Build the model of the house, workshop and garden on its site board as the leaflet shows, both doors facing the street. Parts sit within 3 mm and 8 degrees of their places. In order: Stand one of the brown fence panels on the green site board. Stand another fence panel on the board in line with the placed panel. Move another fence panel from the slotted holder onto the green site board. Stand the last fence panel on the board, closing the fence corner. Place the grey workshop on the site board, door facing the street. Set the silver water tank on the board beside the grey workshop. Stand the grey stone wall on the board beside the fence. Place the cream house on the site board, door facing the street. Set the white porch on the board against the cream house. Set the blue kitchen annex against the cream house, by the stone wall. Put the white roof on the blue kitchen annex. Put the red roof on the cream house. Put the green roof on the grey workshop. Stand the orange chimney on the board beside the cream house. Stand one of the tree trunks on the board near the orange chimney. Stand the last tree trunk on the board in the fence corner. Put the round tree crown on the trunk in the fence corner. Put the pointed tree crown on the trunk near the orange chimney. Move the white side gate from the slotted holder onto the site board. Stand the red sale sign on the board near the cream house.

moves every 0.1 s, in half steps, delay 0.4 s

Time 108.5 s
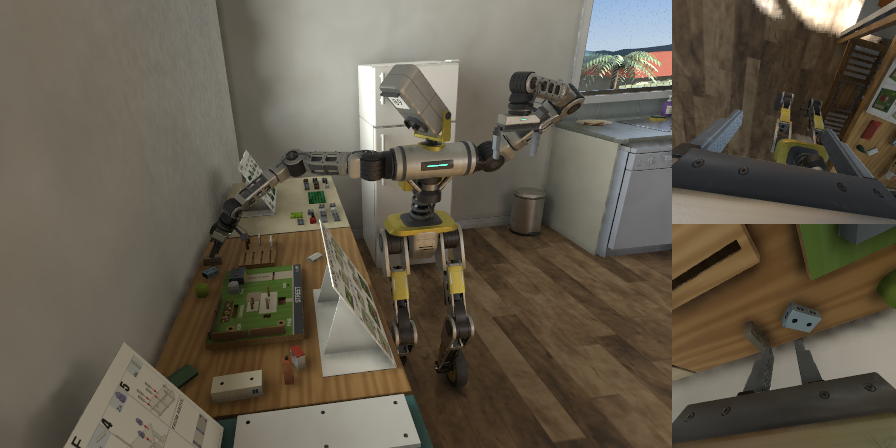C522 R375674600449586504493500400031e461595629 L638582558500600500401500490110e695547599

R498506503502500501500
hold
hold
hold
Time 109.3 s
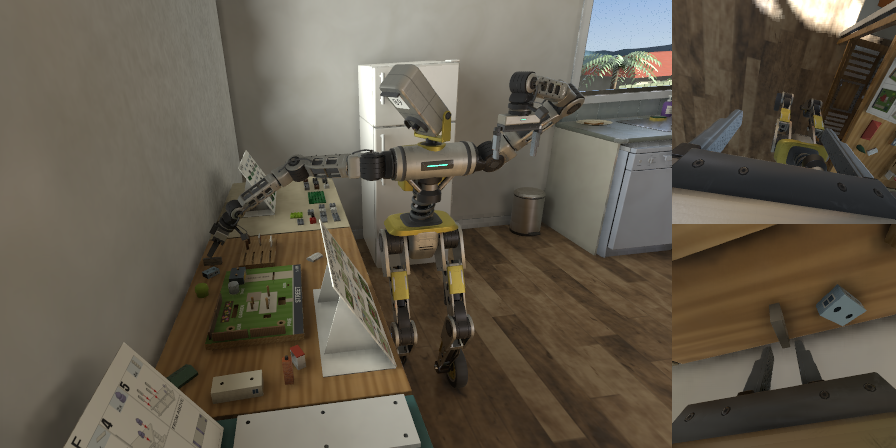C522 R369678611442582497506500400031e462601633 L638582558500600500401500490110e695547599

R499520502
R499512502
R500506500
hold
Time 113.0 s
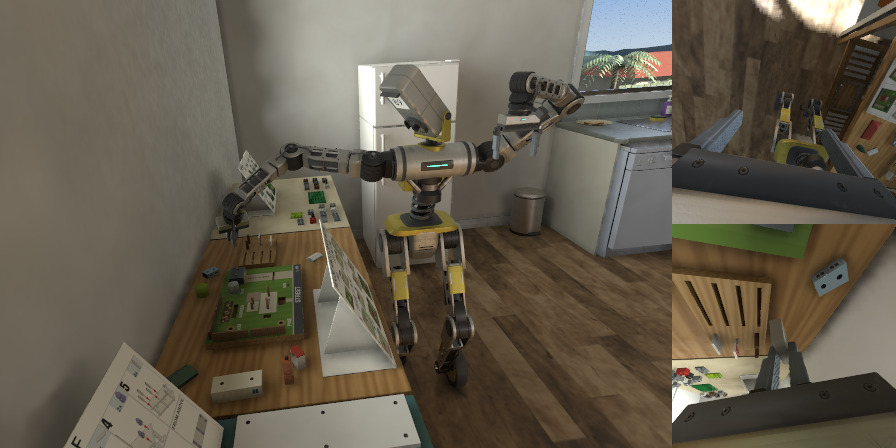C522 R395659603473582551411500454013e459586620 L638582558500600500401500490110e695547599

B516500500
B528500500
B539500501
B548500501
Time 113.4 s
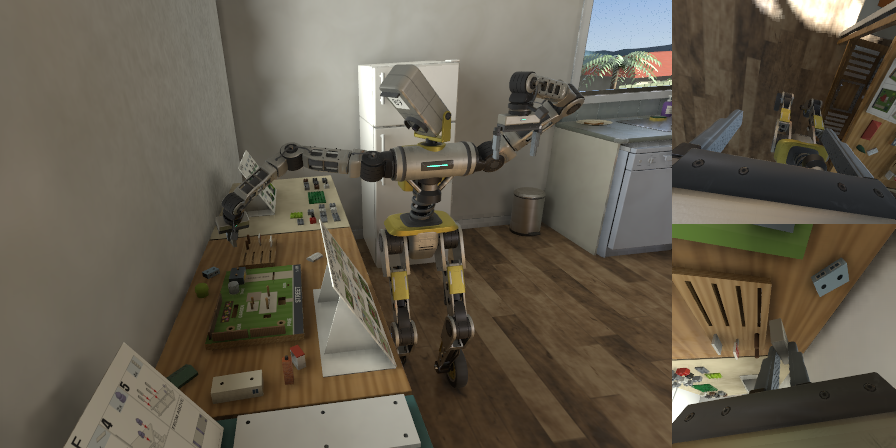C522 R395659603473582551411500454013e459586620 L638582558500600500401500490110e695547599

B555500500
B561500500
B564500500
B566500501
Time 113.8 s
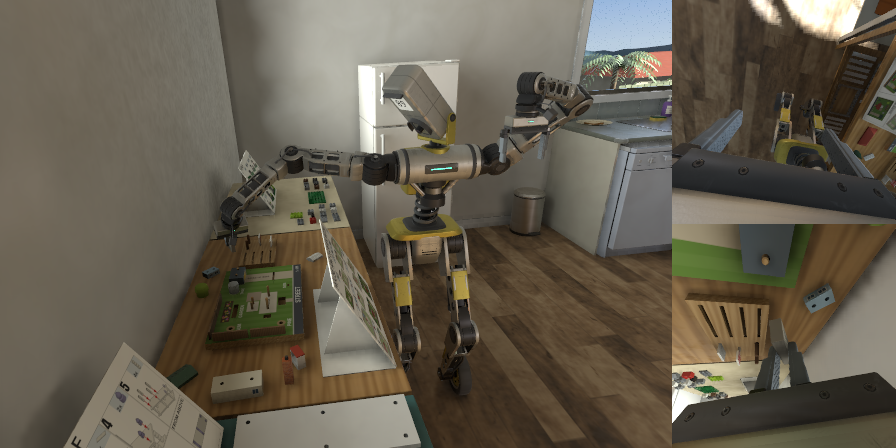C522 R397659589473582551411500454013e460586609 L640582545500600500401500490110e696547588

B565500501
B563500500
B558500500
B552500500
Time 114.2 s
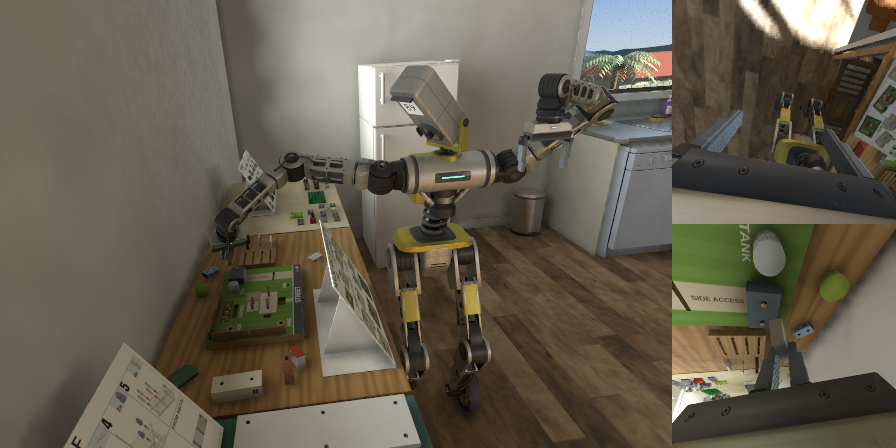C522 R399659562473582551411500454013e463586583 L643582518500600500401500490110e698547562

B543500500
B533500500
B523500500
B512500500
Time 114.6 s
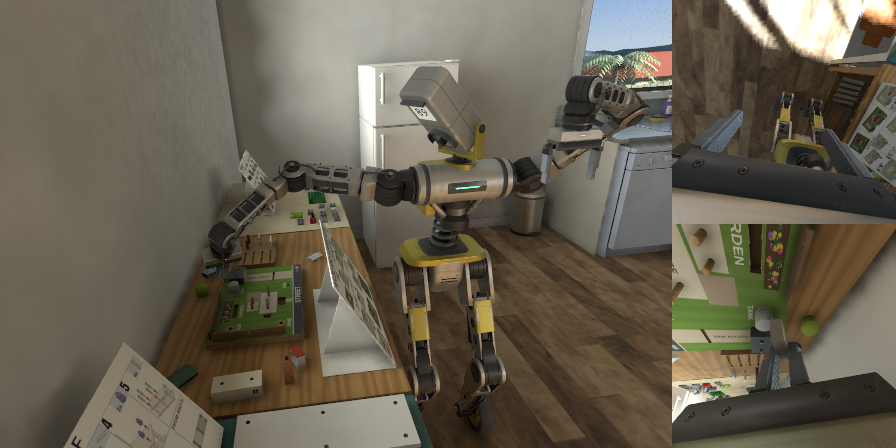C522 R402659535473582551411500454013e466586556 L646582491500600500401500489110e701547535

hold
hold
hold
hold
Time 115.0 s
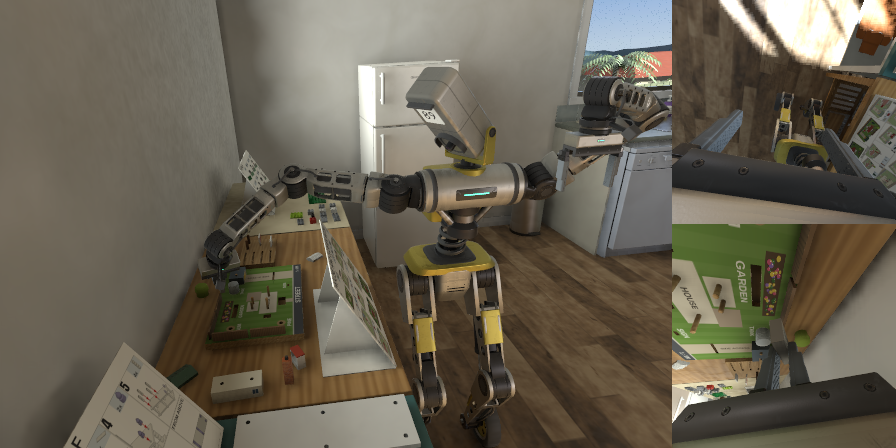C522 R404659522473582551411500454013e467586540 L647582477500600500401500490110e703547520

hold
hold
R503500499
R511500497500504500500
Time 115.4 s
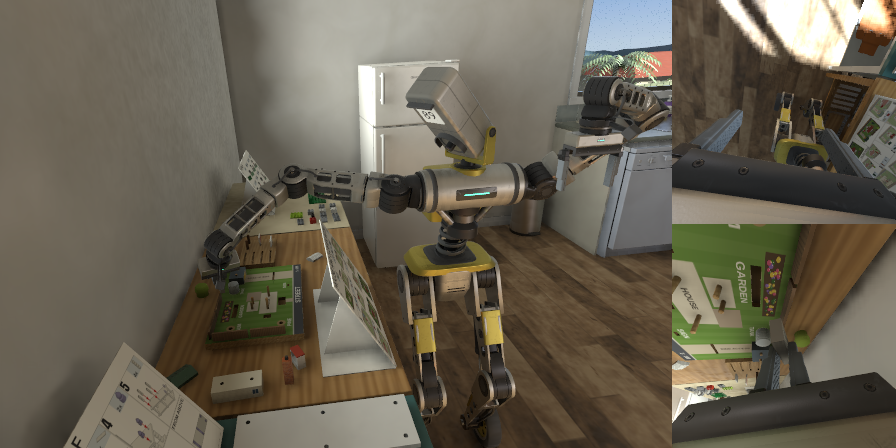C522 R404659523473582551411500454013e468586540 L647582478500600500401500490110e703547519

R522502494500510500500
R530518492500520500500
R534534489500526500500
R527548493500530500500
R520556498500532500500
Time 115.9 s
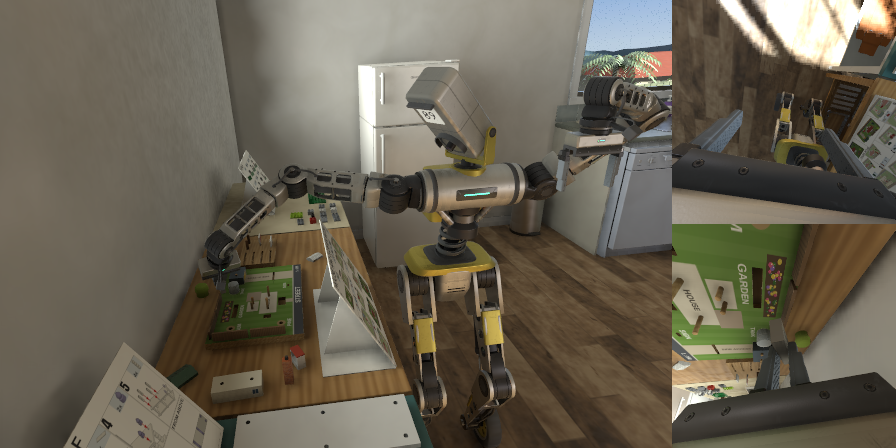C522 R405659522474582551411500455013e468586540 L647582478500600500401500490110e703547519

R513552498500530500500
R508542498500524500500
R503532499500516500500
R500524500500508500500
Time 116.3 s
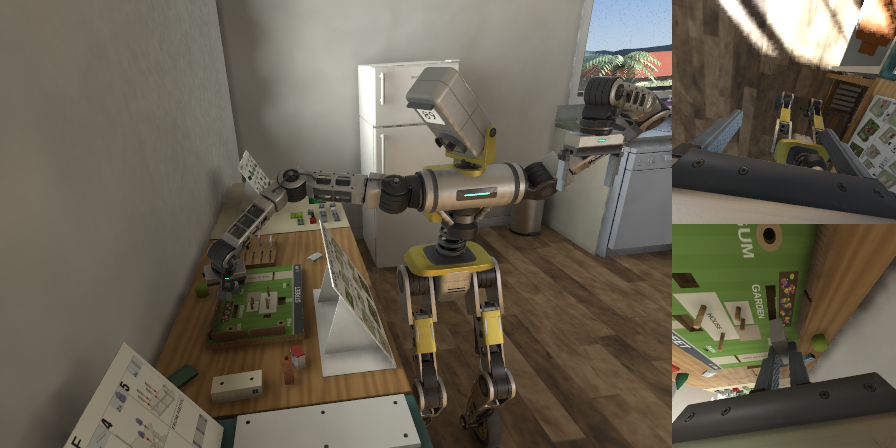C522 R411666520483582555404500471013e467589535 L647582478500600500401500490110e703547519

R500512500
hold
hold
hold
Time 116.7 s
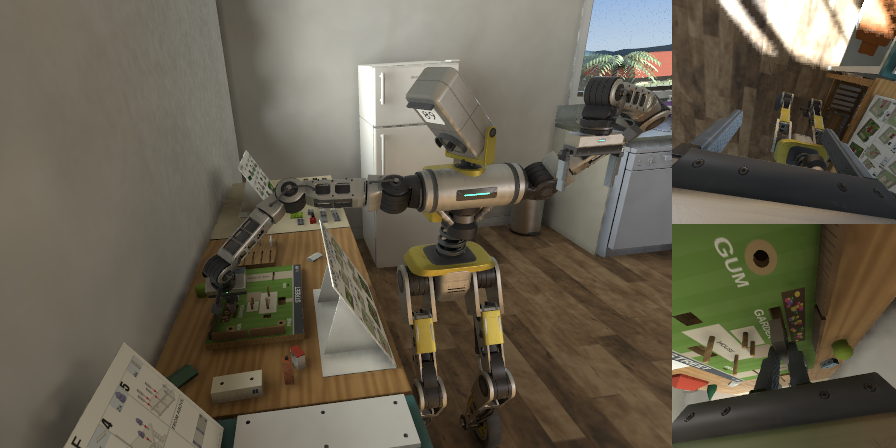C522 R413675520494582557401500489013e466594527 L647582478500600500401500490110e703547519

R500508500
R500516500
R500518500
R501514498
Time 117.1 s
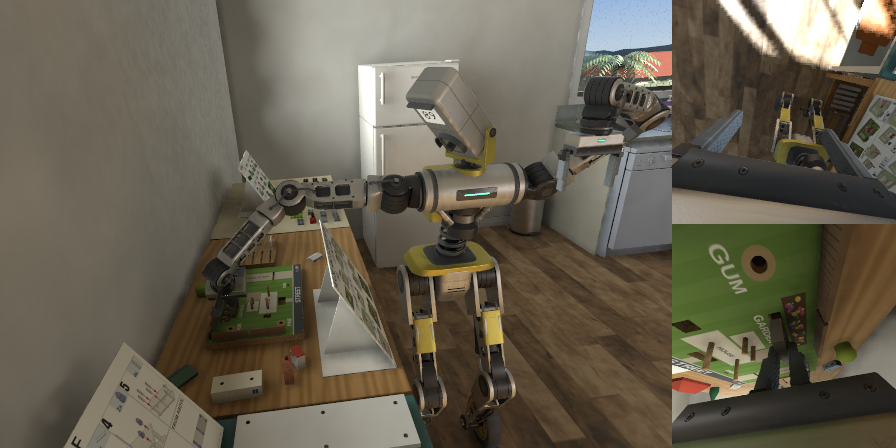C522 R413677520494582557400500491013e466595525 L647582478500600500401500490110e703547519

R501512498
R501512498
R500510500
R500506500
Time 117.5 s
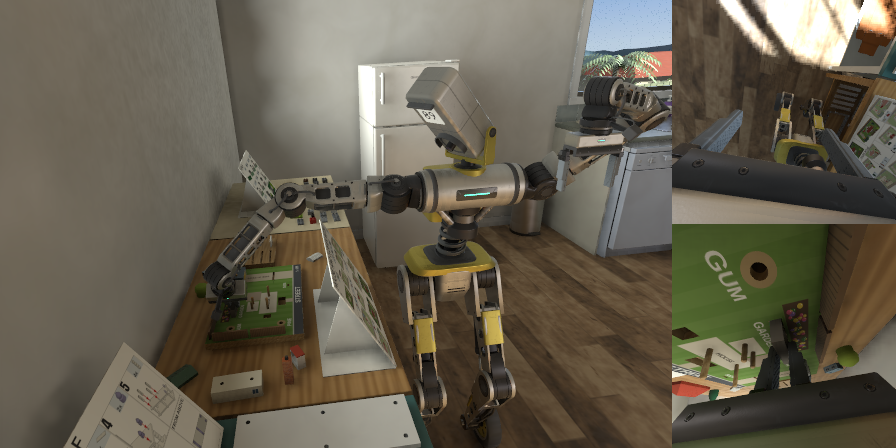C522 R413680520494582558400500490013e466596524 L647582478500600500401500490110e703547519

hold
hold
R499500497500500500511
hold
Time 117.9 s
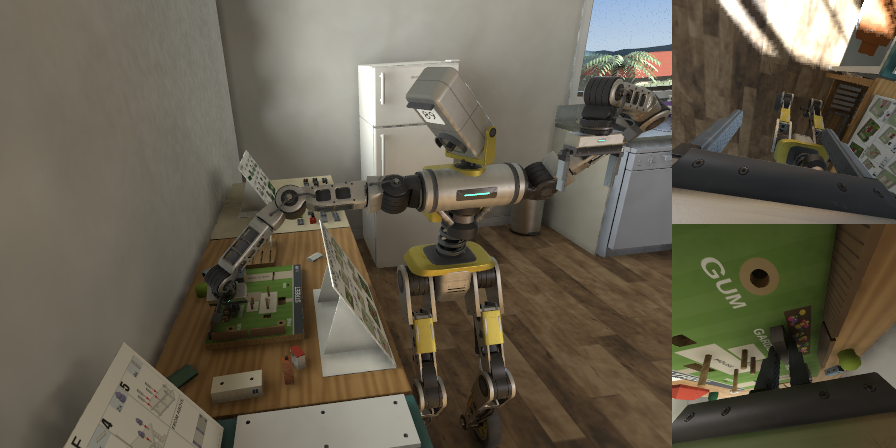C522 R413682520494582558400500490013e466597522 L647582478500600500401500490110e703547519

R500500500
hold
R499498502
R500486500
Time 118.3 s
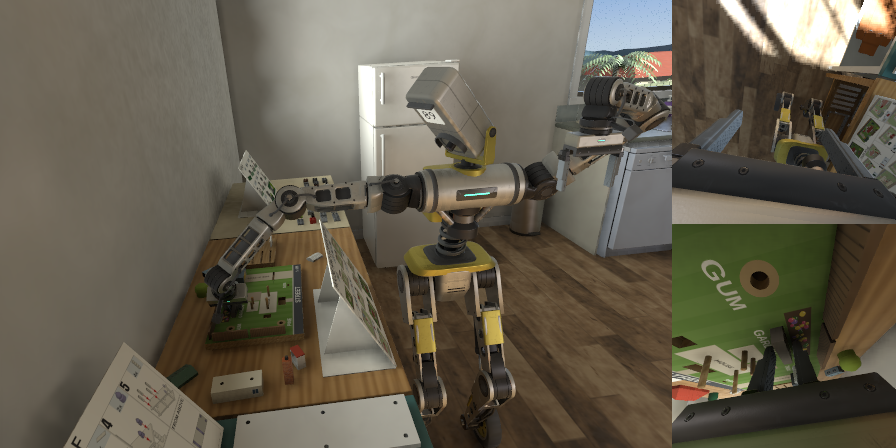C522 R413682520494582557400500490024e466597522 L647582478500600500401500490110e703547519

R501470498
R504456484498494499500
R506452466496488500500
R509466452494478499500
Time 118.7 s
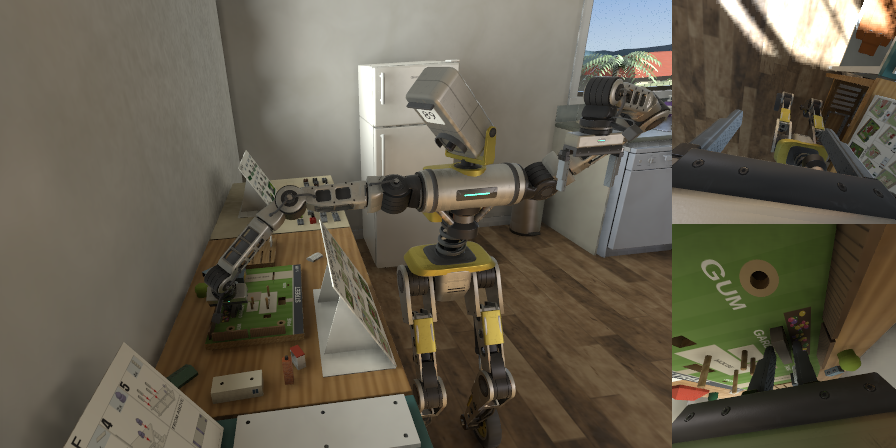C522 R413682520494582558400500490024e466597522 L647582478500600500401500490110e703547519

R510482446492470498503e501494519
R511494441492464498500e501500514
R511496441492464498512
R511498441490464497500
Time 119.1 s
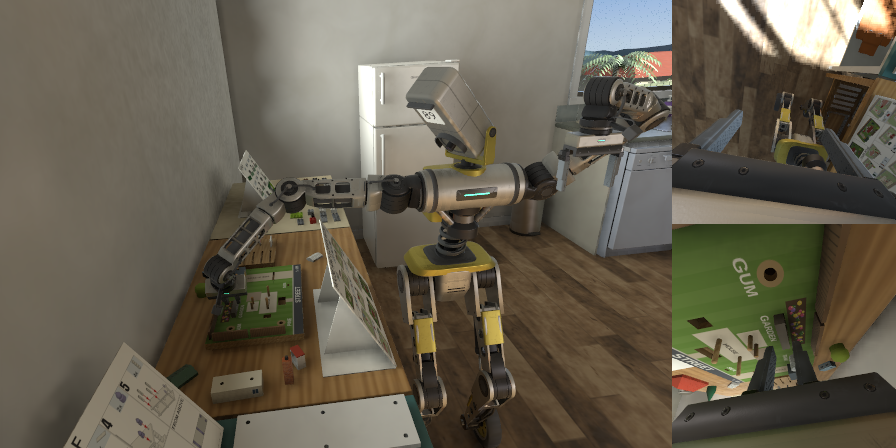C522 R414673515491583555401500484024e466593527 L647582478500600500401500490110e703547519

R510500443491464495513
R510502443491466495500
R512502442492466493512
R513500441492464493500
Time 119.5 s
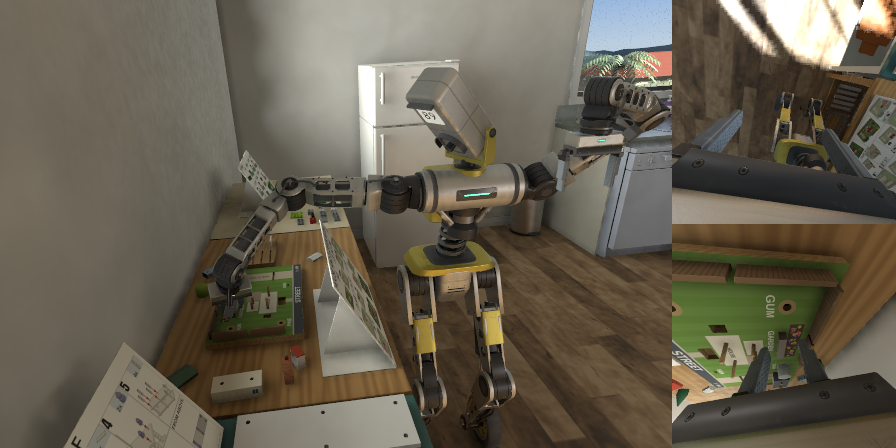C522 R416671502479586546409500459039e466592530 L647582478500600500401500490110e703547519

R513502441492464493512
R512502442492464493500
R514502443494464494500
R514502443495466493500
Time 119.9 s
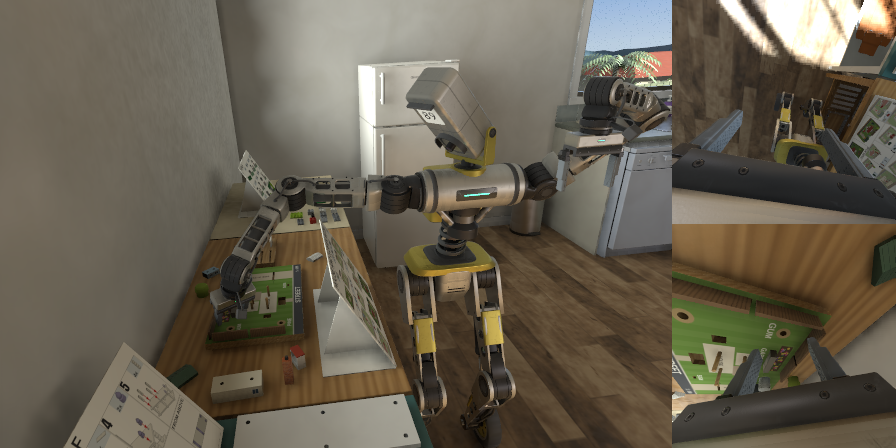C522 R419671490472590534423500436064e466592529 L647582478500600500401500490110e703547519

R514504443493466492500
R514504443493464492500
R515504442496464491500
R515504442498466492500
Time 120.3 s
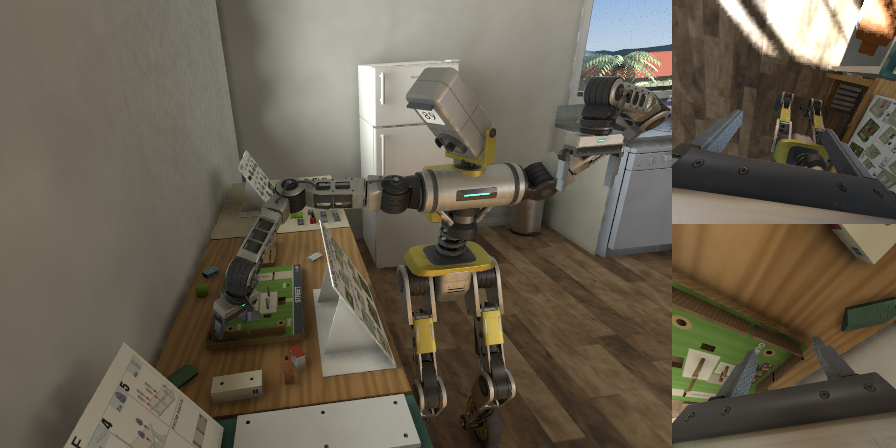C522 R422671477469593521443500418076e466593527 L647582478500600500401500490110e703547519

R514506443498466492500
R515506446496464491500
R516506444497464489500
R516506444499466490500
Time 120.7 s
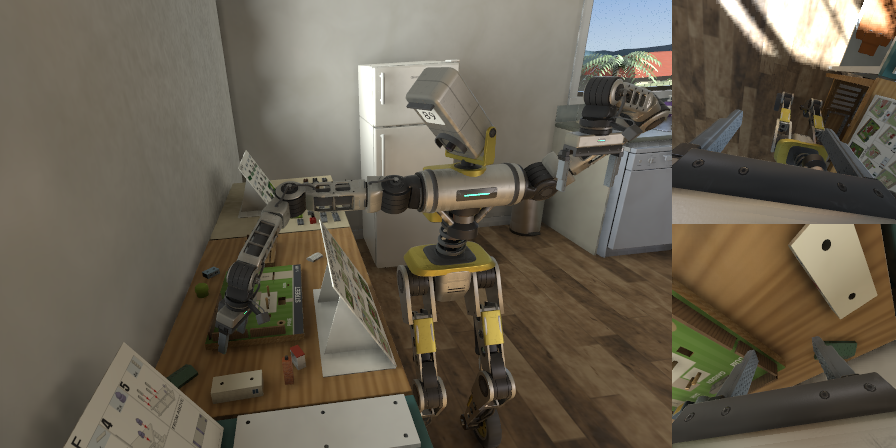C522 R425672465472595510467500406076e466595523 L647582478500600500401500490110e703547519

R516510447501466491500
R514512451500470493500
R513514454499476495500
R510516467500486496500
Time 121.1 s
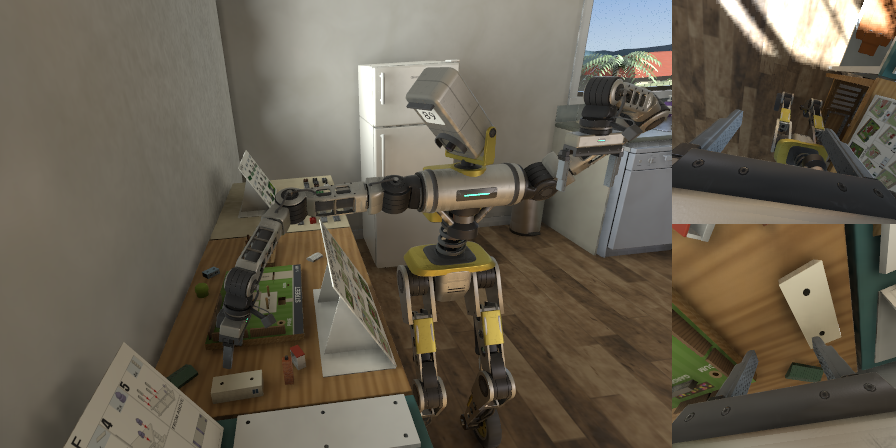C522 R428674452477597501493500400076e467597516 L647582478500600500401500490110e703547519

R505516480501494498500
R503510490
hold
hold
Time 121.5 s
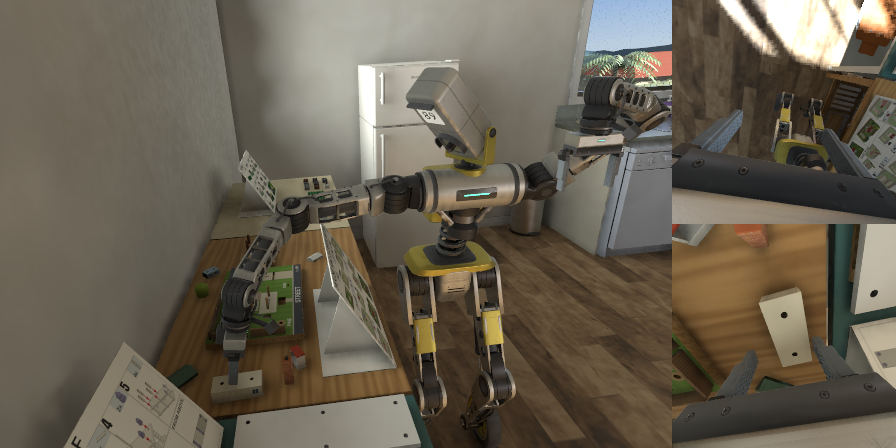C522 R431676442483598497514499401076e468601508 L647582478500600500401500490110e703547519

hold
R497516501e501496494
R497530501
R498532499
R500530500
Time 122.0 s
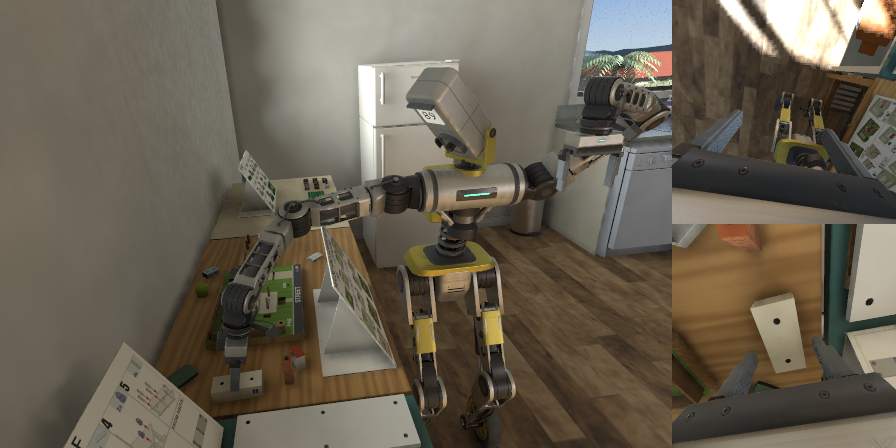C522 R432678440483598497515500401076e469603505 L647582478500600500401500490110e703547519

R500524500
R500518500
R500512500
R500506500
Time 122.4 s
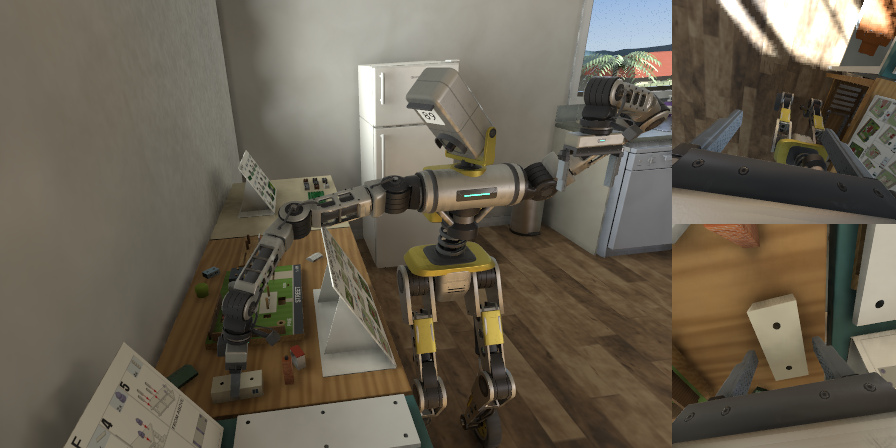C522 R432683440483598497515500401076e470603503 L647582478500600500401500490110e703547519

hold
R500502500
R500500500500500500460
R500500500500500500460
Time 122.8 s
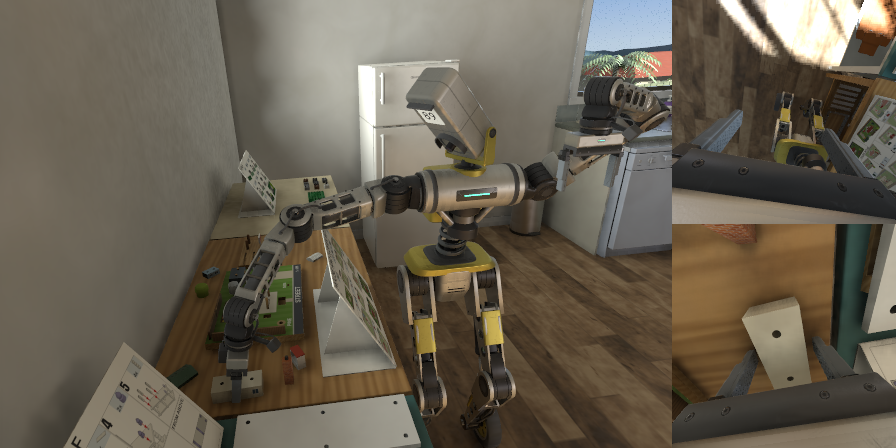C522 R431687440483598497515500401076e471605501 L647582478500600500401500490110e703547519

R500500500500500500460
R500500500500500500490
R500500500500500500490
R500500500500500500490
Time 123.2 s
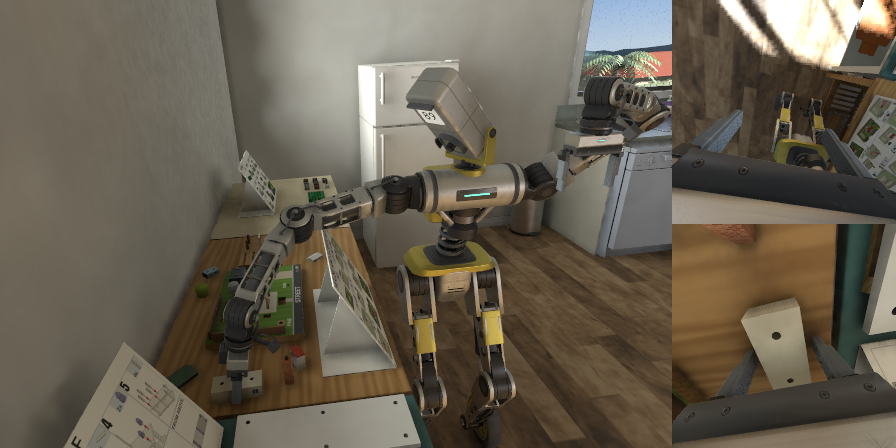C522 R431688440483598497515500401072e471605501 L647582478500600500401500490110e703547519

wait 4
R500484500
R500464504500502500500
R501444519500512500500
R503436534500522500500
R503444548500532500500
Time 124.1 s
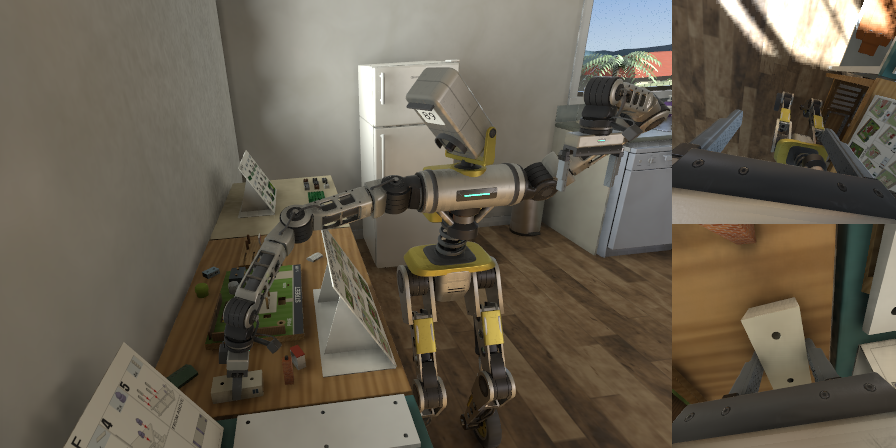C522 R432687440483598497515500401054e471605501 L647582478500600500401500490110e703547519

R504458558500536500500
R504468565500538500500
R504474565501538498500
R505480567501538498500
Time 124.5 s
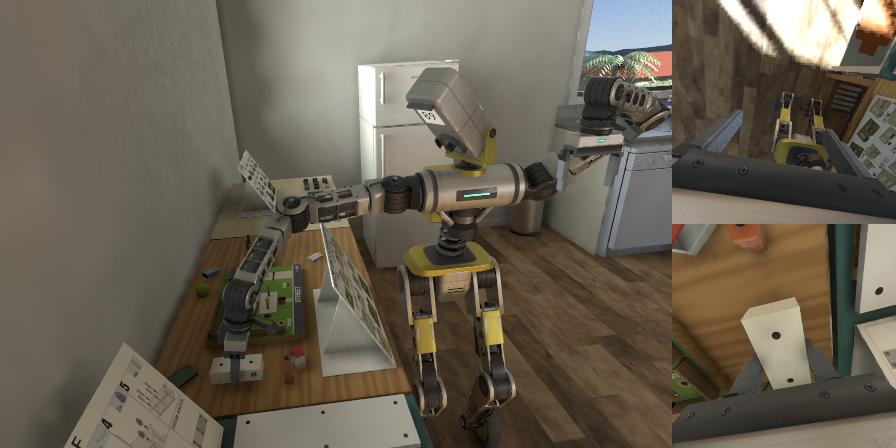C522 R432676445482598499504499400054e468601508 L647582478500600500401500490110e703547519

R506484570500538500500
R505488572500536500500
R506490570501536498500
R506492570501538498500
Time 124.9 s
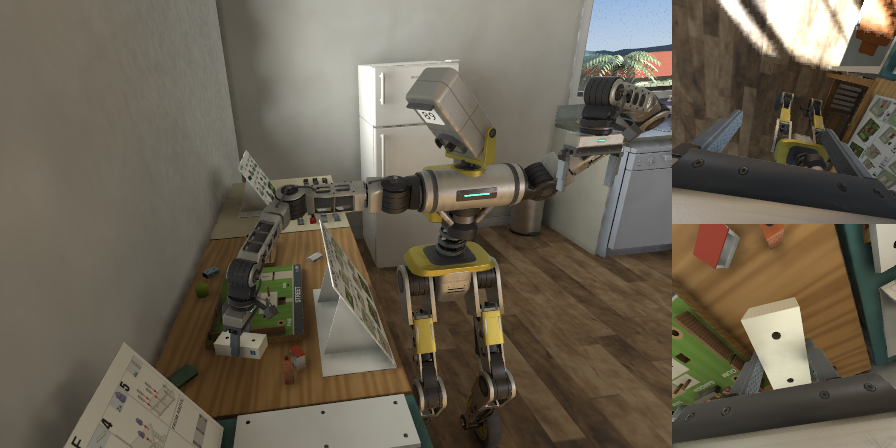C522 R433669459483598504475500403054e466596521 L647582478500600500401500490110e703547519

R506492570500538500500
R505494572500538500500
R505494572501538498500e512486551
R506496570501538498500e513492549
